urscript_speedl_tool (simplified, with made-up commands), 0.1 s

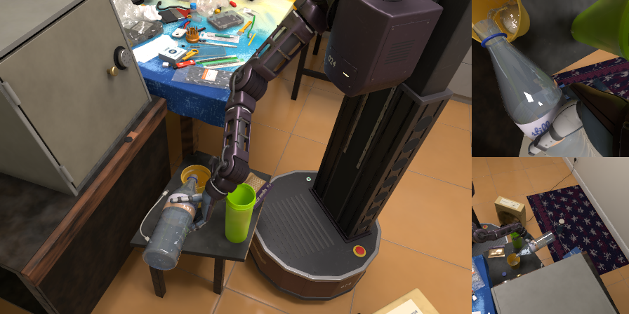R -99 864 581, -95 24 -22, 28 94 -20, 77, tips 13 -7 104, 17 83 105, 4 83 105, -10 84 102, -23 80 90. Camera 1041, 5 73 68, 100 -6 0

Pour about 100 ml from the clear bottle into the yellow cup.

speedl(in_tool([0.000, 0.000, 0.000, 0.00, 0.00, 0.00]), a=5)
rq_move(57)
set_thumb([0.000, 0.000, 0.000])
set_index([0.000, 0.000, 0.000])
set_middle([0.000, 0.000, 0.000])
set_ring([0.000, 0.000, 0.000])
set_little([0.000, 0.000, 0.000])
